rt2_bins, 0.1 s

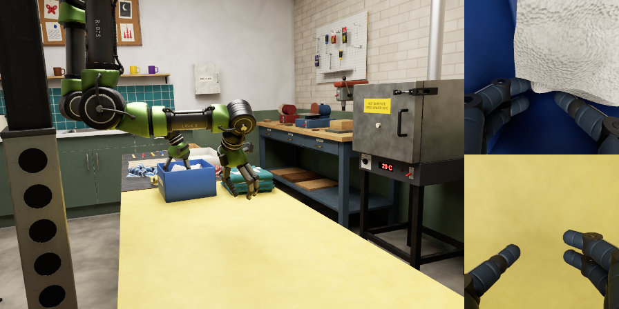R 403 -264 942, 24 -5 -97, 28 -95 12, 45, tips 0 -31 146, 12 31 146, -12 30 147. L 383 242 893, -19 5 -98, 89 -42 -19, 25, tips 0 22 145, 12 -21 147, -12 -20 146. Base. Camera -110 -1109 1227, 49 86 -17, 86 -50 -4

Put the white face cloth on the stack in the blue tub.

0 128 128 128 128 128 128 164 128 128 128 128 128 128 128 128 128 128 127 130 128 128 128 201 128 128 128 128 128 128 128 128 128 128 128 128
